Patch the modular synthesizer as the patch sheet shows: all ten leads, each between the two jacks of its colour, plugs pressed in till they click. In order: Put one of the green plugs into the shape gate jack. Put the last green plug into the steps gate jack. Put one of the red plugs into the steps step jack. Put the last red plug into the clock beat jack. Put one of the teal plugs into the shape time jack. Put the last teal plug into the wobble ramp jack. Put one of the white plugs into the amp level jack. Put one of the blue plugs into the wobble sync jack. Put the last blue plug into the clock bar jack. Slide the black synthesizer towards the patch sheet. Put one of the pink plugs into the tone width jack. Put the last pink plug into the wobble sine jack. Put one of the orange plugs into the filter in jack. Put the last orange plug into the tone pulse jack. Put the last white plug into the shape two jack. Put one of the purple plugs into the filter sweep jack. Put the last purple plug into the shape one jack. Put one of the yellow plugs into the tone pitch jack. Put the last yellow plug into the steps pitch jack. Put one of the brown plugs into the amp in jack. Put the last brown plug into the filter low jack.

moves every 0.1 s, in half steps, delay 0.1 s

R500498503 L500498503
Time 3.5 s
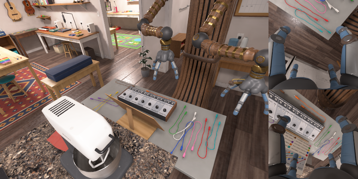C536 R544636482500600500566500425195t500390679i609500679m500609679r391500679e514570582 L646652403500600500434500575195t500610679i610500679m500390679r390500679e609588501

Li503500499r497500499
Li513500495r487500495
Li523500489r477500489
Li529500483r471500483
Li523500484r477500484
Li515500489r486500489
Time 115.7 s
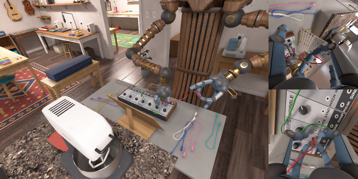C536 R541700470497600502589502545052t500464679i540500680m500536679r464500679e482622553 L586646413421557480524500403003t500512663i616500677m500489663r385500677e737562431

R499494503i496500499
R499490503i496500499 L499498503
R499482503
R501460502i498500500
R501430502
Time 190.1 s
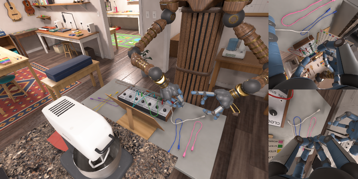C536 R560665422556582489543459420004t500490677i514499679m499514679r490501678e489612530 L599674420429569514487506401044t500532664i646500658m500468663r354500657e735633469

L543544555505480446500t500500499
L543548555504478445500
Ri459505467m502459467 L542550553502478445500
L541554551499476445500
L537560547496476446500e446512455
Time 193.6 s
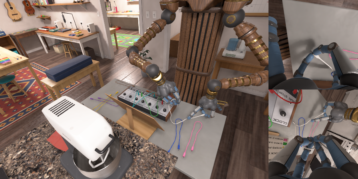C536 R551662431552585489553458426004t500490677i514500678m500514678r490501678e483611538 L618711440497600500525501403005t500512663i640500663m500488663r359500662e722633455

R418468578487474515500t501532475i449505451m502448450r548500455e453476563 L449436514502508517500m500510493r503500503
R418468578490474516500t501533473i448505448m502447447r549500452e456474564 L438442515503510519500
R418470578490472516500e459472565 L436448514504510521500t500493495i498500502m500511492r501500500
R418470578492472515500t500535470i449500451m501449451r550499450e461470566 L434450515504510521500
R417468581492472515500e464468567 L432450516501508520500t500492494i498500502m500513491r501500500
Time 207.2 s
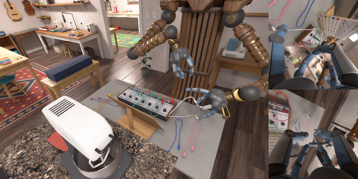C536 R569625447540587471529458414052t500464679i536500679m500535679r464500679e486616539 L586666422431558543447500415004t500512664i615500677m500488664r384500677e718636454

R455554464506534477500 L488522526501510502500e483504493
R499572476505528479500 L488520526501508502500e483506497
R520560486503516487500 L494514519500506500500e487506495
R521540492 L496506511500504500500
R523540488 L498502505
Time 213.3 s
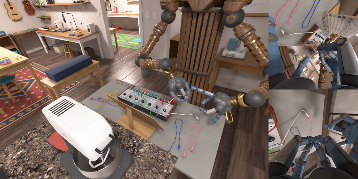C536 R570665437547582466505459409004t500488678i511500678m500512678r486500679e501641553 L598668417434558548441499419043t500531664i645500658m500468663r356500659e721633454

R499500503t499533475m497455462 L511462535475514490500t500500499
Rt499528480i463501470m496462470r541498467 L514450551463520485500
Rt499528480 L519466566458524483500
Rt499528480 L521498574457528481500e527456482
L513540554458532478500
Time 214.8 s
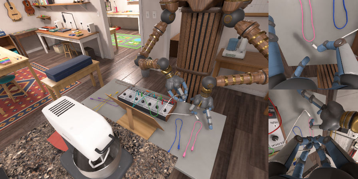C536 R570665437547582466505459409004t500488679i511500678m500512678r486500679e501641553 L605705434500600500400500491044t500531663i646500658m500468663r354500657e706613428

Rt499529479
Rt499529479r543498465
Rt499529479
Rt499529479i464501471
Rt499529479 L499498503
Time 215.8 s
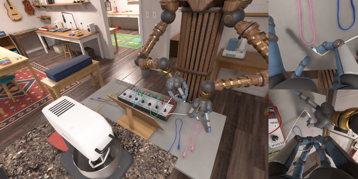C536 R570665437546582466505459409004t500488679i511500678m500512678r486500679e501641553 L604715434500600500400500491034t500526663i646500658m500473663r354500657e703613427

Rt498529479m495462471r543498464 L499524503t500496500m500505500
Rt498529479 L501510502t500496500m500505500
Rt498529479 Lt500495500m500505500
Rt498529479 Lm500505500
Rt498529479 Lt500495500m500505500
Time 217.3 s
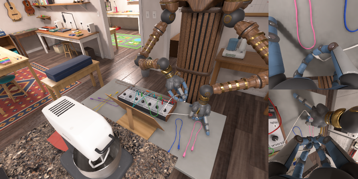C536 R570665437547582466505459409004t500488679i511500678m500512678r486500679e501641553 L604720434500600500400500491005t500512662i638500664m500487662r359500662e702614427

R487494511499496503500t498529479 L501488502t500496497i494500504m500506496r503500502
R474490520497492508500t498529479 L499476503500498500500t500495497i499500501m500507496r500500499
R452482535495484512500t498529479e465476520 L499456503501496502500t500494496i502500499m500508495r501500500
R431476550493476517500t498529479e451468531 L496438504502492504500m500509494
R415472558492470520500t498531477i463500470m495461469r546498460e446462540 L486426507503484510500t500493495i501500499m500510493
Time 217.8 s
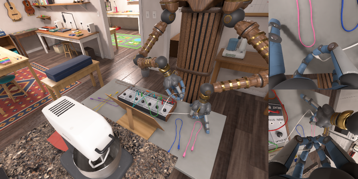C536 R562662442544584468516457411004t500488679i511500678m500512678r486500679e494637558 L604713434498600500401498489005t500512663i635500667m500487663r364500665e705611426

R410470562493466521500t498534473i459500464m495456463r550499453e445458543 L474424511504478518500t500493494i500500499m500511492
R407468564493464521500t498537469i455501458m496452457r553499447e445454543 L466426512507474519500
R409468563493464521500t498539467i454501455m496451454r555499443e447454546 L461432515507474519500t500492493i499500501m500512491r501500501
R407470564495464522500t498538468 L454436516509474518500t500491493i499500501m500513490
R407470564497464521500t498538468r553498446 L451438518510474520500
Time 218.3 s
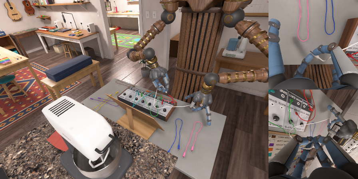C536 R537655459535589473551457426004t500488678i511500678m500512678r487501679e480626573 L595693437482598503407484467005t500512663i635500666m500487663r365500666e711613430

R407470564496464520500t498538469r553498448 L447442520510474520500t500490492i498500501m500515489r502500501
R408472566496462520500t500537469i452500452m500449450r552499450e461448553 L444446521512474519500
R408474566498462519500e464446554 L440450523513476518500i499500501m500516488r502500501
R408476566498464519500e469450555 L437454522513476518500t500489491i499500501m500517487r501500501e470542517
R409482568498462519500 L436458523513476518500e467546519
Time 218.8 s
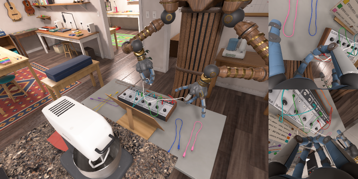C536 R511648477526594480581467451004t500488678i511500678m501511678r487501679e470613589 L579678442464593508422475443005t500512663i633500668m500487663r368500668e707622435

R412488570500462518500 L434462524513476518500t500488490i498500501m500518486r502500502
R413494572502464517500 L433466522516476519500t500487489i498500501m500519485
R414500574502462517500 L431468523516476519500
R419512576501462515500e496470564 L432468525516478519500t500486488i498500501m500520483r502500501
R427524578503462514500 L432468525518478518500
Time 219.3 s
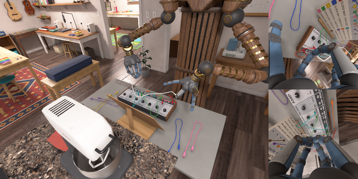C536 R485646497517598487597481484004t500488678i511500678m501511678r487501679e468604608 L559668448448584511442474423005t500511663i630500669m500487663r370500670e696633440

R436540578504462516500 L433468522518478518500i498500501m500522482r502500501
R444554577504462516500 L434466524520480517500t500485487m500522481
R454566574504462513500 L436464523521480519500
R461576571504460513500e518498554 L436462520521480519500t500484486i498500501m500523480r502500501
R468584563505460515500e517498543 L437458522522480518500m500524479
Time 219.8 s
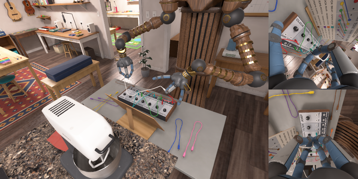C536 R468662518508600495598493520004t500488678i511500678m501511678r487501679e472603627 L539658455433573514463483409004t500511663i628500670m500487663r372500670e683644446

R472588552506464513500e515504530 L439456521522482518500
R485592532504474509500 L444458519521484516500t500483484i498500501m500525477r502500501
R495588513504484507500 L451464518519486515500
R502564504502492504500 L466474512512490512500t500482483i498500502m500526476r502500502
R504538500 L481482507508494507500
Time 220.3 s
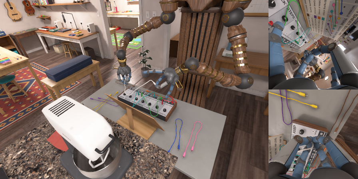C536 R463687528501600500589499545004t500488678i511500678m501511678r487501679e476608631 L523647460422560516478498402004t500511663i625500672m500487663r374500672e672649452

R503516501 L493490504504496504500t500481483i498500502m500528475r503500501
Rt500533474i456500459m499453458r547499458
Rt500529479i462500467m499459466r542499466 Lt500480482i498500501m500529473
Rt500528480i463500469m499460468r540499468 Lt500480481m500529472r501500501
Lt500480480m500530471r501500501
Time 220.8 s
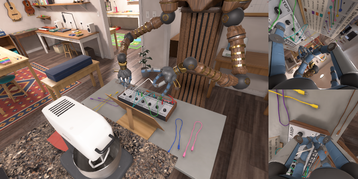C536 R463690528500600500589500545004t500488678i511500678m501512678r487501679e477609631 L521646460420558516481500402004t500511663i623500674m500487663r378500673e671650453

Lt500479480i498500501m500531470r502500501
R504498500 L506498499
R505496497 Lt500479478i497500501m500532468r502500501
L506498499
Lt500478478i498500501m500533467r502500501
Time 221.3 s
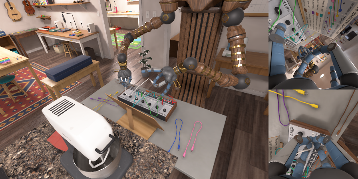C536 R463690527500600500589500545004t500488678i511500678m501512678r486501679e477609630 L521646460420558516481500402004t500511663i620500675m500487663r380500675e672650453

hold
Lt500477477i498500501m500534465r502500501
R503504501501500502500
R502516504499500503500 Lt500476475i498500501m500534463r502500501
R499524503
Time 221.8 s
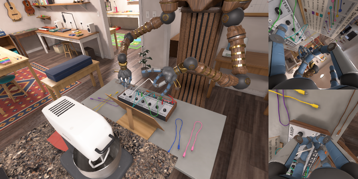C536 R463692528500600500589501545004t500488678i511500678m501512678r486501679e477609631 L521646460420558516481500402004t500511663i618500676m500487663r382500676e672650453

R497522504499500503500
R502516504 Li498500501m500535463r502500501
R505508502
R504502500
R504502500
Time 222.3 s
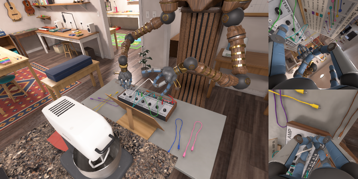C536 R463696528499600499589502545004t500488678i511500678m501512678r486501679e478611631 L521646460420558516481500402004t500511663i616500677m500487663r384500677e672650453

R504504500
R504504498
R502504499
R501504502
Rt500530478i461501466m499458465r543499465
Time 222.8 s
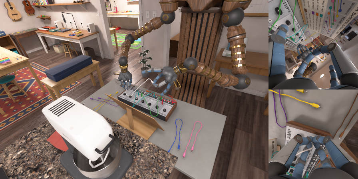C536 R463698528499600499589502545004t500488678i511500678m501512678r486501679e479612631 L521646460420558516481500402004t500511663i616500677m500487663r384500677e672650453

R501500502t500533474i457501460m499454459r547499459
Rt500536471i453501455m499450453r550499453
Rt500538469i452500452m499449450r552499450
hold
R501502502
R501506502
R501510502
R503512501
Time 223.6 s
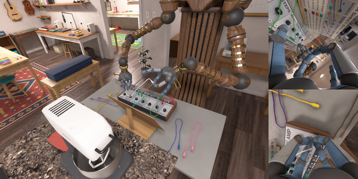C536 R463699528499600499589501545004t500488678i510500678m501512678r487501679e479613630 L521646460420558516481500402004t500511663i616500677m500487663r384500677e672650453

R503512501
R501514502
R501514502
R501510502
R501506502
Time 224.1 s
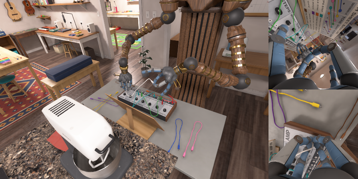C536 R463700528499600499589502545004t500488678i510500678m501511678r487501679e479613630 L521646460420558516481500402004t500511663i616500677m500487663r384500677e672650453

R501502502
R503498501
hold
Rt500536471i453501455m499450453r550498453
hold
Rt500538469i452501452m499449450r552499450
Rt500523485i469501477m499467476r533499476
R501498502t500502499i497500499m500496499r504500499
Rt500499500i501500500m500501500r499500500
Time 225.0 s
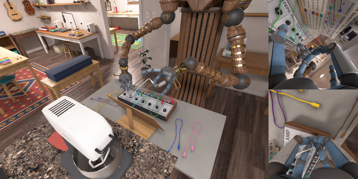C536 R463700528499600499589501545004t500488678i511500678m501512678r486501679e479613630 L521646460420558516481500402004t500511663i616500677m500487663r384500677e672650453

Rt500499500i501500500m500501500r499500500
Rt500499499i501500499m500501499r499500499
Rt500498499i502500499m500502499r499500499
Rt500492499i509500499m500509499r493500499
Rt500486500i515500500m499516499r486499499
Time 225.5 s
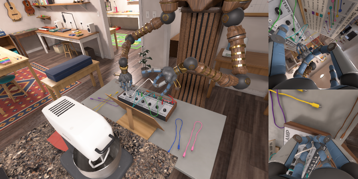C536 R463700528499600499589502545011t500484678i514500678m501515678r483501679e479613630 L521646460420558516481500402004t500511663i616500677m500487663r384500677e672650453

Rt500483500i519500501m499519500r481499499
Rt500486500i516500501m499515501r485499500
Rt500492500
Rr497500501
hold
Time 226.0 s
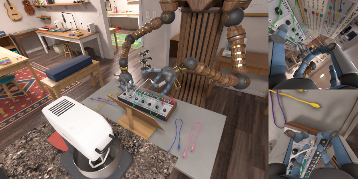C536 R463700528499600499589502545050t500465678i534500678m500535679r464500678e479613630 L521646460420558516481500402004t500511663i616500677m500487663r384500677e672650453

R503496501
R503494501
R503494501
R503490501
R503482501
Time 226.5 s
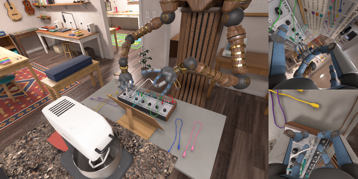C536 R463699528498600499589502545051t500464678i535500678m500535679r464500679e479613631 L521646460420558516481500402004t500511663i616500677m500487663r384500677e672650453

R503462501
R504432500
R504406496499506498500
R506394490498518492500
R512392479499530485500
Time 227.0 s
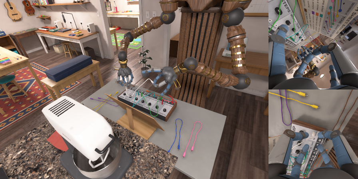C536 R463680527500600498592500539051t500464678i535500678m500535679r464500679e476606632 L521646460420558516481500402004t500511663i616500677m500487663r384500677e672650453

R518396464499540480500
R525402452501544479500
R531408440503544479500
R534414434505544478500e462464432
R537418430505544478500e456440435
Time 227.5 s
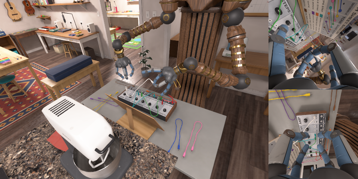C536 R470654513518598496598482500051t500464678i535500678m500535679r464500679e469600619 L521646460420558516481500402004t500511663i616500677m500487663r384500677e672650453

R536418429507544479500e464452428
R540420427508542476500e475472423
R540424424508542476500e480478423 L503498501
R540426422509542478500e483478421
R540428424511542477500e487478419
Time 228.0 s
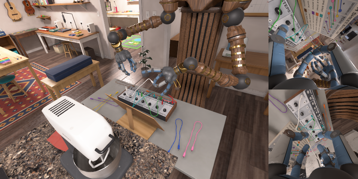C536 R481632493535593493584465459051t500464678i535500678m500535679r464500679e461590599 L521646460420558516481500402004t500511663i616500677m500487663r384500677e672650453

R542428423513540478500e489472419
R544430422515540477500e491472419
R546432421515540477500e496472419
R546444426515536477500e500480428
R550464435514530479500e504488436
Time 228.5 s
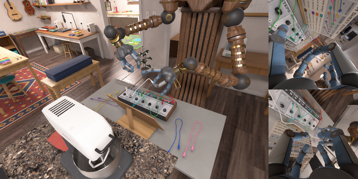C536 R493614471551585490554459427051t500464678i535500678m500535679r464500679e459582579 L521646460420558516481500402004t500511663i616500677m500487663r384500677e672650453

R548488452511522486500
R535508476505512493500
R528528493
R532544497497500499500
R542558495
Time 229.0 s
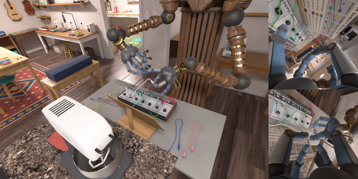C536 R503618464556582489543460419051t500464678i535500678m500535679r464500679e461586573 L521646460420558516481500402004t500511663i616500677m500487663r384500677e672650453

R550570493e513542494
R556574492e518552491
R552568492e522558487
R544556494
R530540497
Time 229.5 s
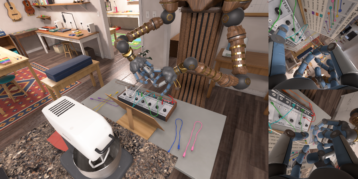C536 R516637461556582489543459419051t500464678i535500678m500535679r464500679e466600571 L521646460420558516481500402004t500511663i616500677m500487663r384500677e672650453

R519524497
R509508500
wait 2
R503498501
hold
Rt500504500i496500500m500495500r505500500
hold
